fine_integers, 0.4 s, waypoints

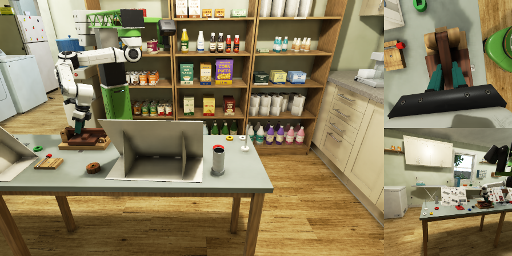R 531 -447 93, -22 -26 -94, -76 65 0, 23. Base. Camera 1747 -642 601, -70 57 -43, 63 78 -1
53055,-44718,9315,11859,-25558,2138,2279,0,0,0

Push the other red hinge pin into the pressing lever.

53014,-44770,9359,11858,-25564,2165,4154,-7,-4,-2
